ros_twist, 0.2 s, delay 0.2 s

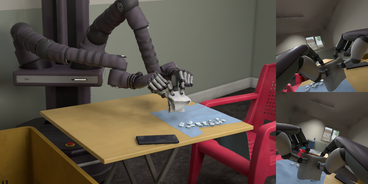R 601 537 112, 27 78 -57, 52 38 76, 0, tips 14 29 139, 14 52 143, 7 37 66, -9 36 57, -23 36 52. L 566 583 109, 82 2 -57, -52 -38 -76, 1, tips 20 -28 140, 15 -50 141, 7 -37 65, -9 -37 57, -23 -36 51. Camera 2419 403 613, -97 0 -26, 0 100 1

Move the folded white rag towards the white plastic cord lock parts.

right_twist: {linear: {x: -0.004, y: 0.016, z: -0.008}, angular: {x: 0.01, y: -0.01, z: -0.02}}
right_gripper: {position: 0.000}
right_thumb: {thumb_x: 0.000, thumb_y: 0.000, thumb_z: 0.000}
right_index: {index_x: 0.000, index_y: 0.000, index_z: 0.000}
right_middle: {middle_x: 0.000, middle_y: 0.000, middle_z: 0.000}
right_ring: {ring_x: 0.000, ring_y: 0.000, ring_z: 0.000}
right_little: {little_x: 0.000, little_y: 0.000, little_z: 0.000}
left_twist: {linear: {x: 0.000, y: 0.015, z: -0.005}, angular: {x: 0.01, y: 0.01, z: -0.03}}
left_gripper: {position: 0.000}
left_thumb: {thumb_x: 0.000, thumb_y: 0.000, thumb_z: 0.000}
left_index: {index_x: 0.000, index_y: 0.000, index_z: 0.000}
left_middle: {middle_x: 0.000, middle_y: 0.000, middle_z: 0.000}
left_ring: {ring_x: 0.000, ring_y: 0.000, ring_z: 0.000}
left_little: {little_x: 0.000, little_y: 0.000, little_z: 0.000}
